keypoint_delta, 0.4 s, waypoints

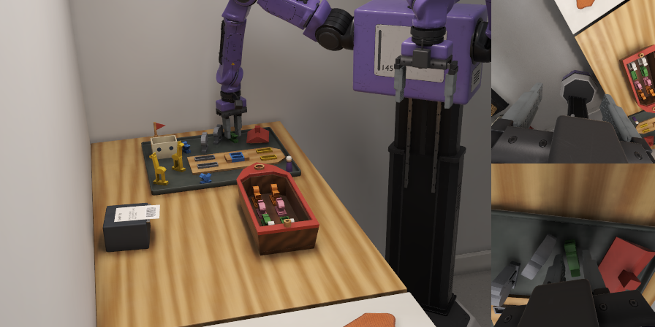R -84 884 2253, 0 100 0, 88 0 48, 30. L 355 493 1411, 0 100 0, -87 0 49, 94. Base. Camera 1739, -2 41 91, 100 4 0

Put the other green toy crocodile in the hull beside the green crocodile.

R500500500527500514474500485 L500500500 B500500500
